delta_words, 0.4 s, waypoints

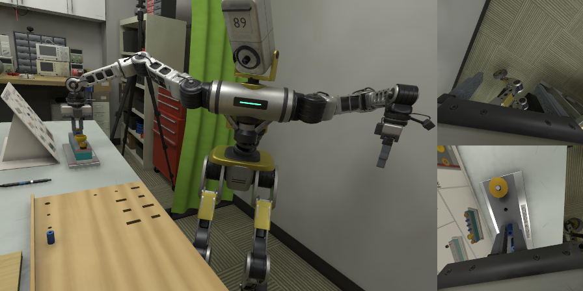R -578 346 1076, 0 100 0, 83 0 56, 13. L 563 234 779, 0 100 0, -60 0 -80, 110. Base. Camera 441, 3 30 95, 99 -11 0

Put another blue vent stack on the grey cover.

R right 0 tipaway 0 open 11 L right 0 cw 1 B500500500
